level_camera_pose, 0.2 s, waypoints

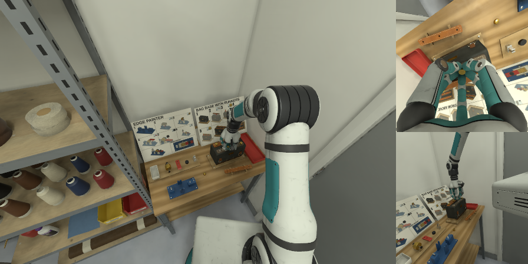R 180 755 558, 0 100 0, -52 0 85, 14, tips 0 -15 146, 14 -5 146, 9 12 145, -9 12 146, -14 -5 145. Base. Camera 953, 0 75 67, 100 0 0
R545689390500600500448500585014t500500500i500500500m500500500r500500500l500500500 B500500500

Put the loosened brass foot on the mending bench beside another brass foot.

R536688380500600500453500588000t500504498i495501498m497496498r504496497l505501497
